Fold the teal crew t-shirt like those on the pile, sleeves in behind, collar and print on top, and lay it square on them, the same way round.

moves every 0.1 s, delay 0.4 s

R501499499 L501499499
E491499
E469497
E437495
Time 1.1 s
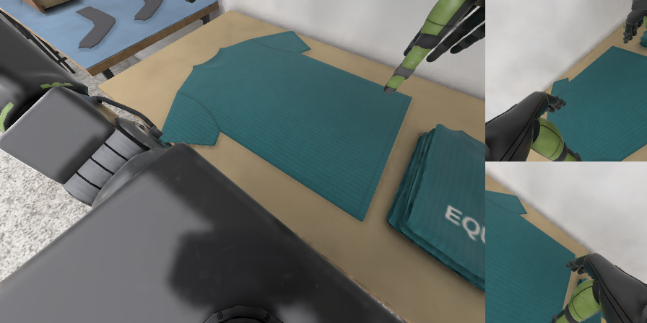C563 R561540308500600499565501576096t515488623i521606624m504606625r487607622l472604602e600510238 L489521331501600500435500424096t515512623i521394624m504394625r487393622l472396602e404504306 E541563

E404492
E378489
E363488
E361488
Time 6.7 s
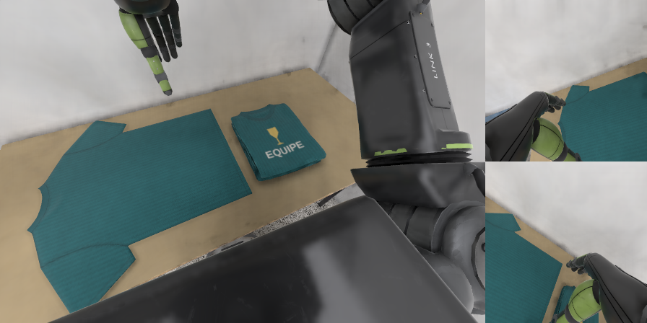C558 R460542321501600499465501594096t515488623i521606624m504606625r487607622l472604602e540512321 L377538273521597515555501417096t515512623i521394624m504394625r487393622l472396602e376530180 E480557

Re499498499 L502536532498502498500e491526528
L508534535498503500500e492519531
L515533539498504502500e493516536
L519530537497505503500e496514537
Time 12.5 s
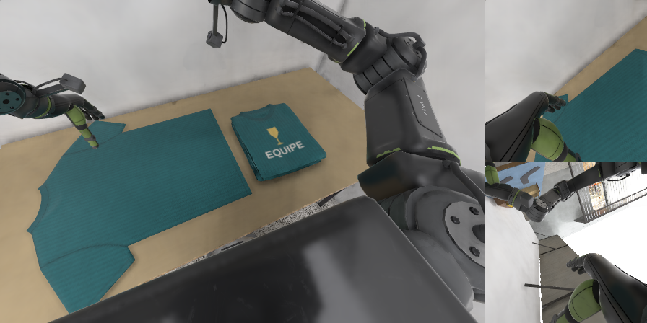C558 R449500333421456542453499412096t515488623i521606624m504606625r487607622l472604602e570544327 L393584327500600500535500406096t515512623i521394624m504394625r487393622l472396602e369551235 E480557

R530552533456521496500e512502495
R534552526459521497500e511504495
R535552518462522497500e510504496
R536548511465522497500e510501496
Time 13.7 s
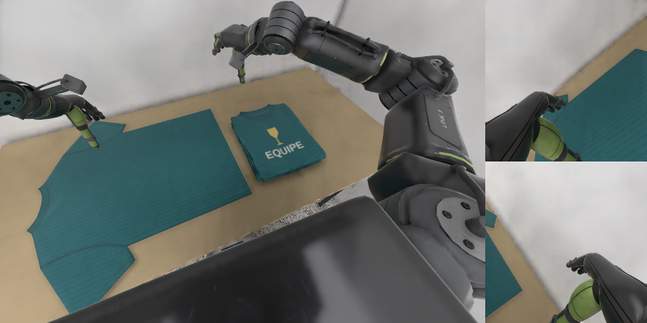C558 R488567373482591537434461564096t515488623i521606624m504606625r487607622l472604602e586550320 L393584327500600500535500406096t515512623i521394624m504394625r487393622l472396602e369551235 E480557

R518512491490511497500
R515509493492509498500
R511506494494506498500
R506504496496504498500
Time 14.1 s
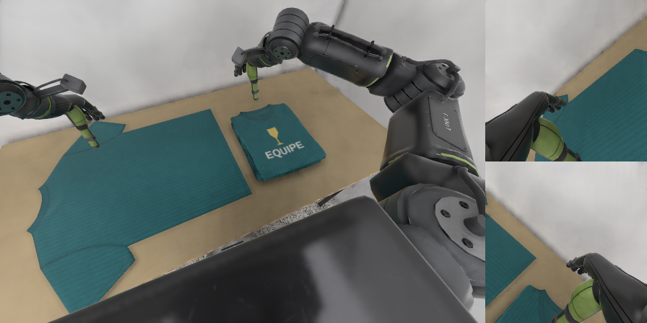C558 R501579368494599514452485586096t515488623i521606624m504606625r487607622l472604602e588550319 L393584327500600500535500406096t515512623i521394624m504394625r487393622l472396602e368551235 E480557

R503501497
hold
hold
hold
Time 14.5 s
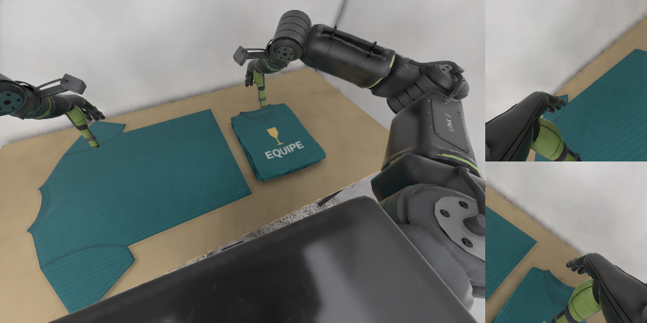C558 R507584365499600501464498593096t515488623i521606624m504606625r487607622l472604602e589551318 L393584327500600500535500406096t515512623i521394624m504394625r487393622l472396602e368551235 E480557

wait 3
R500498499
hold
hold
R501499499
hold
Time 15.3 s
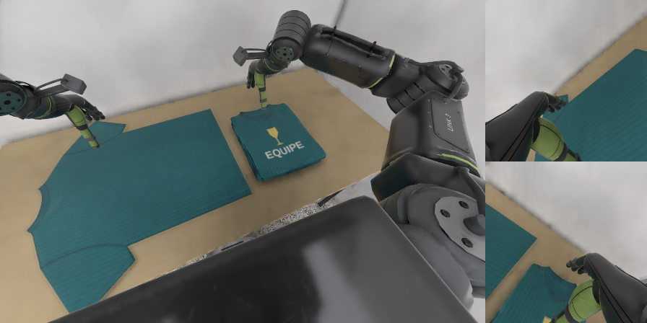C558 R508585364500600500465500594096t515488623i521606624m504606625r487607622l472604602e589551318 L393584327500600500535500406096t515512623i521394624m504394625r487393622l472396602e368551235 E480557

B503503501
B510511503
B520521506
B529531509
B536538511
B539541512
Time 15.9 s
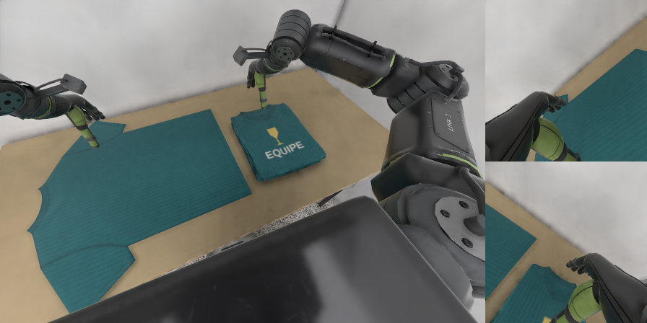C558 R508584364500600500465500594096t515488623i521606624m504606625r487607622l472604602e589551318 L393584327500600500535500406096t515512623i521394624m504394625r487393622l472396602e368551235 E480557

B537540512
B533536510
B526528508
B516517505
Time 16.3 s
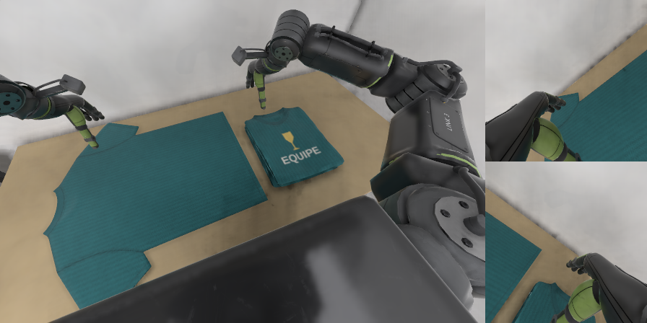C558 R507584364500600500465500594096t515488623i521606624m504606625r487607622l472604602e588551319 L392584327499600500535500406096t515512623i521394624m504394625r487393622l472396602e367551235 E480557

B506506502
hold
hold
hold
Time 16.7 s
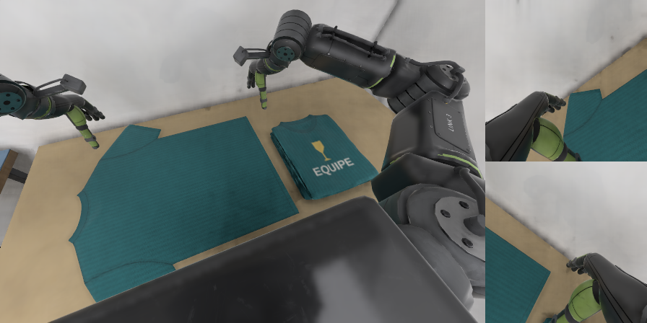C558 R509585364501600500465500594096t515488623i521606624m504606625r487607622l472604602e591550317 L394585326500600500535500406096t515512623i521394624m504394625r487393622l472396602e370551234 E480557

hold
hold
R499499499
hold
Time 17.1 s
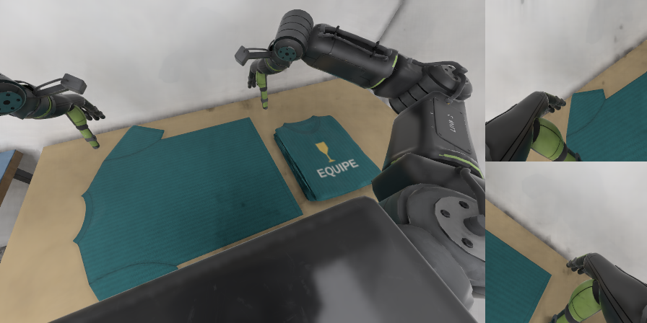C558 R509584364500600500465500594096t515488623i521606624m504606625r487607622l472604602e589551318 L393584326499600500535500406096t515512623i521394624m504394625r487393622l472396602e368551235 E480557

hold
L501498499
E503500
E521500
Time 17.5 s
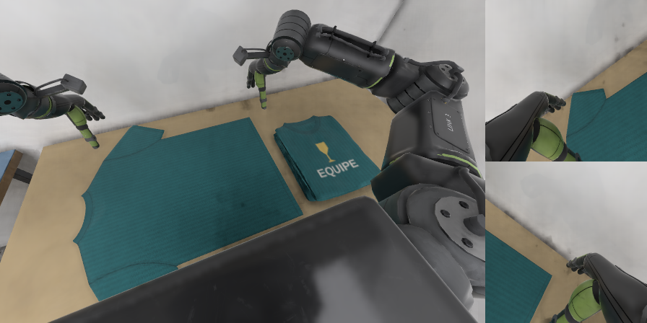C558 R508585364500600500465500594096t515488623i521606624m504606625r487607622l472604602e590551318 L393585327500600500535500406096t515512623i521394624m504394625r487393622l472396602e369551235 E480557

E548500
E571500
E575500
E555500
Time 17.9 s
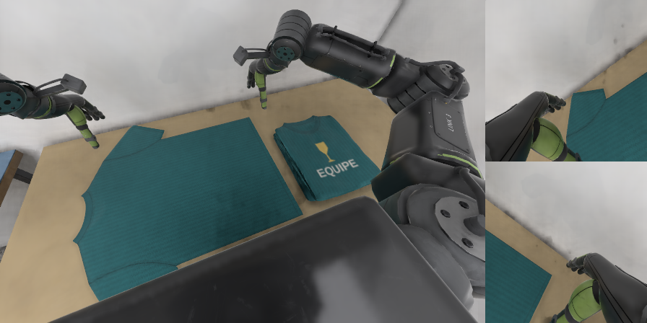C558 R508584364500600500466500594096t515488623i521606624m504606625r487607622l472604602e590551318 L393584327500600500535500406096t515512623i521394624m504394625r487393622l472396602e368551236 E480557

hold
hold
hold
hold
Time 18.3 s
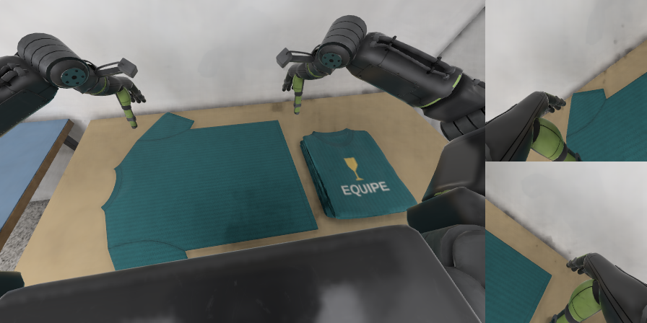C558 R541584357500600500489500599096t515488623i521606624m504606625r487607622l472604602e609551293 L421584349500600500511500401096t515512623i521394624m504394625r487393622l472396602e374551267 E494557

hold
hold
R500503503t500501500i500499500m500498500r500499500l500499501 L500502506r500501500l500501500
R500506507t500505502i500497501r500497500l500498501 L500504513t500494502i500503501m500502500r500503500l500502501
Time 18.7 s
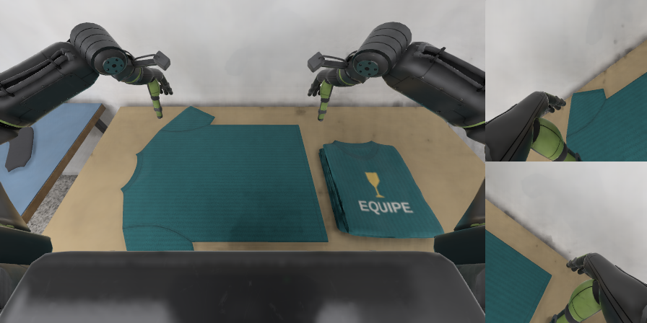C558 R555584352500600500500500600096t515488623i521606624m504606625r487607622l472604602e615551281 L434584357500600500501500400096t515512623i521394624m504394625r487393622l472396602e379551279 E500557

R500509511t500503501m500497500r500497500l500498501 L500506518t500497501m500503500r500503500
R500510512t500504501i500496501m500495500r500495500l500498501 L500507519t500491502i500505501r500504500l500502502
R500510512t500507501i500495501m500499500r500497500l500498501 L500508520t500498500i500503500m500504500
R501511512t500504500i500495500m500496500r500496500l500499501 L500509522t500492501i500504501m500502500r500505500l500504502
R501514513t500507501i500497500r500497500l500497502 L500511523t500500499i500502500m500504500
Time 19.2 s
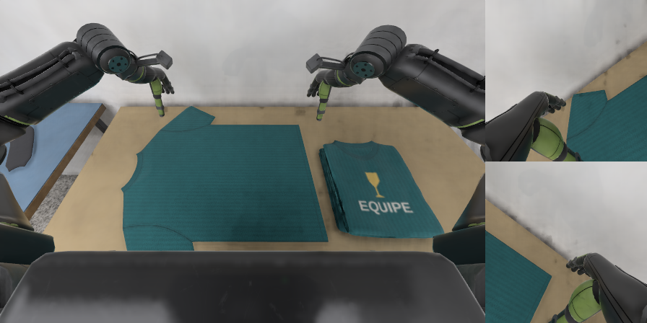C558 R555586355500600500500500600096t515490624i521604625m504605625r488605622l472603603e614551282 L434586361500600500501500400096t515509624i521396625m504395625r488395622l472397603e380552281 E500557

R500516513t500516502i500492501m500493500r500494500l500495503 L500513523t500494501i500504501m500502500r500505500l500502501
R500516513t500502500i500497500l500497501 L500515524t500482501i500511501m500506500
R501517513t500503500i500498500m500499500r500495500l501496502 L500516524t500497499i500503499m500505500r500505500l500502501
R500517513t500513499i500492500m500496500r500496500l500497501 L500517523t500502499i500500499m500505500
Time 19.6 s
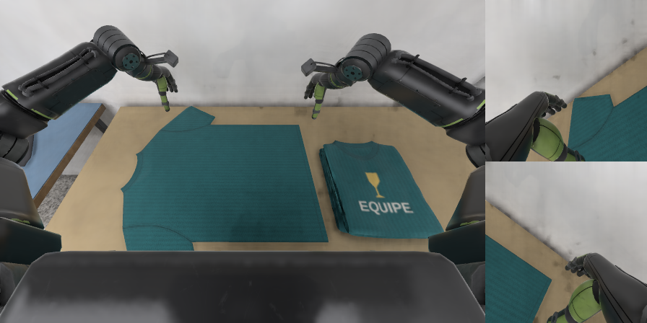C558 R555592360500600500500500600087t515497625i521597626m504601625r488600622l472601604e612553284 L434590371500600499501499400088t515502625i521401626m504398625r488400622l473402606e385554286 E500557

R500518512t500498499i500498499m500495500r500495500l500494503 L500518522t500504499i500500499m500505500r500505500l500504502
R500519511t500496498i500499499r500495500l500498501 L500519520i500504500m500505500r500504500e517506512
R500520510t500496499i500498499m500495500r500495500l500494502 L500520519t500497500m500505500r500505500l500504501e517505511
R500519509i500495500m500495500r500496500 L500519518t500497500i500504500m500505500r500504500l500504501
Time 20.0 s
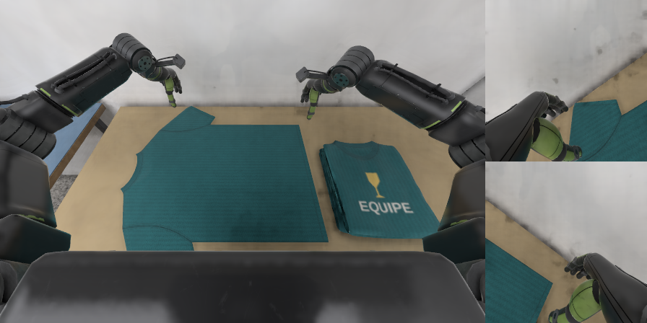C558 R555600367500600499500501600075t515504626i521593626m504596625r488594622l472596607e610557286 L434597382500600499501499400072t515493625i521408626m504405625r488406622l473405607e391557292 E500557

R500519507t500505500i500494500m500495500r500495500l500494501 L500520516t500495500m500502500r500505500l500504501
R500519506t500504500m500495500r500497500e494506504 L500520514t501482499i500510500m500505500l500503500
R500519506t500509500i500495500m500498500r500497500l500497500e494505504 L500520512t500497500i500505500m500505500r500504500l500504500
R500518504t500503500i500498500m500496500r500498500 L501519510t499500500i500503500m500505500
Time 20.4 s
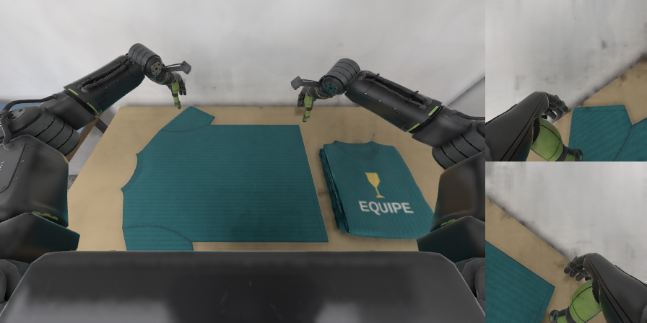C558 R555609372500600499500501600068t515506624i521588625m504589625r488587622l472589609e607561289 L434606391500600499501499400069t515495625i521411626m504411625r488411622l473410609e398559297 E500557

R500517503t500507500i500495500r500497500l500498500 L500521508t499498500i500503500m500503500r500503500l500503500
R500515503t499500500i500499500m500497500 L500520507t500500499i500502500m500503500
R500514502t500506499i500496500r500498500l500499500 L500518506t500495500i500503500m500502500r500503500l500502500
R500513501t500499500i500500501m500498500 L501516504t500501500i500501500m500502500
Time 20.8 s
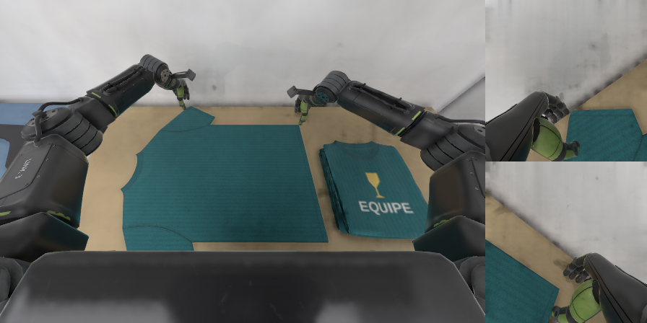C558 R555618375500600500500500600055t515513625i521582625m504584625r488583622l472584610e604564290 L434616398500600500501500400053t516485625i521418626m504416625r488416622l473415609e406563301 E500557

R500511500i500501500 L500513502
R500506500i500501500 L500507500
hold
hold
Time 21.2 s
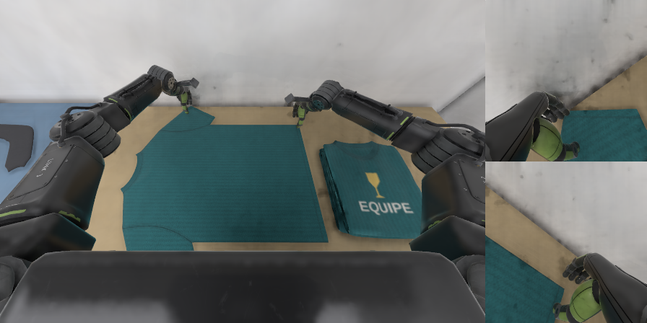C558 R555625376500600500500500600048t515517624i521578625m504581625r488581622l472583610e602567291 L434625401500600500501500400049t515484624i521421626m504419625r488419622l473417609e413567303 E500557

hold
hold
hold
L499498499
L498498499
